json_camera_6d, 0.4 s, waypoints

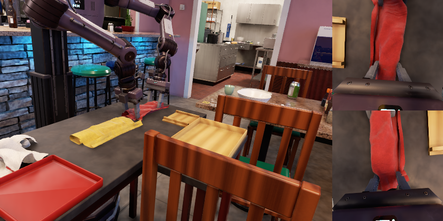R -146 14 1030, 6 85 53, 86 23 -46, 48. L -60 -29 1174, -20 97 10, -86 -23 46, 49. Base. Camera 379, 8 -94 -33
{"right": {"position": [-0.146, 0.014, 1.030], "rotation": [0.512, -0.482, 0.711, 0.857, 0.228, -0.463], "gripper": 0.048}, "left": {"position": [-0.060, -0.029, 1.174], "rotation": [-0.473, -0.006, -0.881, -0.857, -0.228, 0.462], "gripper": 0.049}, "base": [0.000, 0.000, 0.000]}

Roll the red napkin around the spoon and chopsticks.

{"right": {"position": [-0.146, 0.015, 1.030], "rotation": [0.513, -0.483, 0.710, 0.857, 0.232, -0.461], "gripper": 0.042}, "left": {"position": [-0.060, -0.029, 1.174], "rotation": [-0.473, -0.007, -0.881, -0.857, -0.230, 0.462], "gripper": 0.043}, "base": [0.000, 0.000, 0.000]}
